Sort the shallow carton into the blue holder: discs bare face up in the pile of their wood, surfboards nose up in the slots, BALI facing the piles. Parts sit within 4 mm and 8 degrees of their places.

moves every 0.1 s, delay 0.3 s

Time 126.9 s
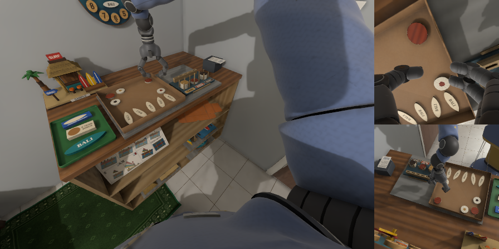C548 R443590429500600499597500525048t500464659i515534660m485535661e532480366

R448502483500489501500
R448502484500490500500
R448503484501490500500
R453506485501492501500
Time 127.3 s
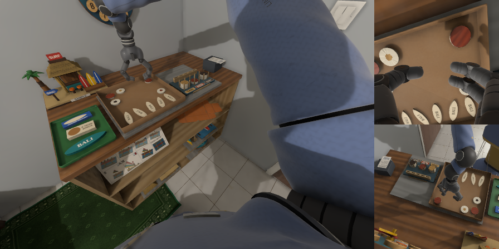C548 R424591423500600500592500539048t500464659i515534660m485535661e518481364

R460508486500495501500
R471508490
R481506493501499500500
R491503496
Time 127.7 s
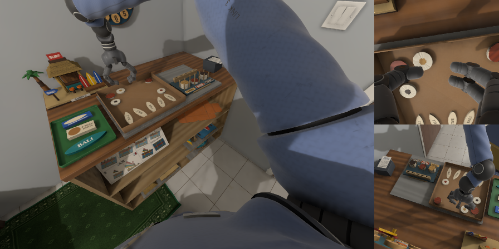C548 R400594417500600499586500551048t500464659i515534660m485535661e494486358

hold
hold
hold
hold
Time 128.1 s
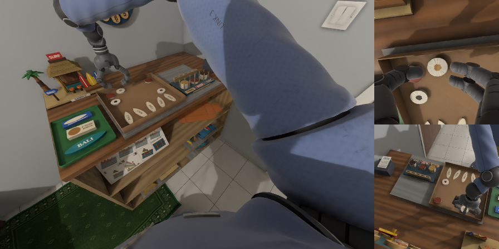C548 R395597415501600500586499552048t500464659i515534660m485535661e489488356

hold
R501498500
hold
hold
hold
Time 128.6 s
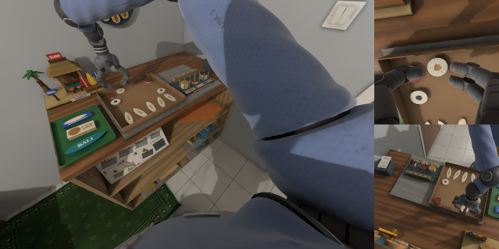C548 R395596415500600500586500552048t500464659i515534660m485535661e490488356

R500503499
R500508499
R500512499
R500514500
R500513500
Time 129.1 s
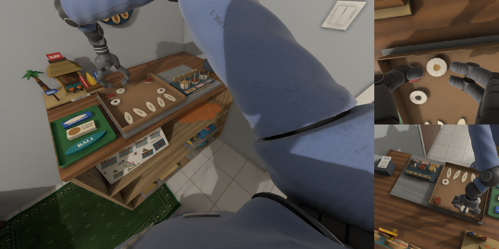C548 R396598415500600500586500552048t500464659i515534660m485535661e490489357

R500509499
R501504499
hold
R500499499
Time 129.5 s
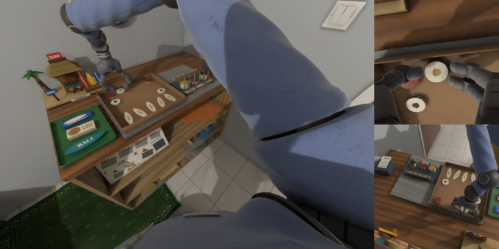C548 R396604416500600500586500552048t500464659i515534660m485535661e490492358

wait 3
Rt500505499i500495500m500495499
hold
Rm500495500
Ri500500501m500499500
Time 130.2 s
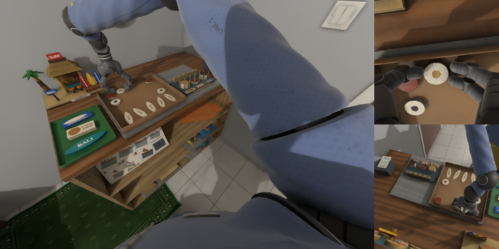C548 R396604416500600500586500552048t500464659i515534660m485535661e490492359

Rt500503499i500499500m500498499
Rt500505498i500498499m500497498
Rt500506498i500497498m500495498
hold
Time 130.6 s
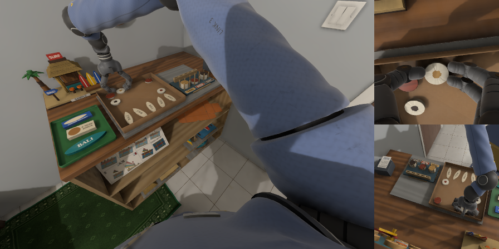C548 R396604416500600500586500552040t500468659i515530660m485531660e490492359

R500495499i500498500m500493498
R501487499501500501500
R504481502506499504500i500498500e519482500
R509478506514498509500t500506498e544471506
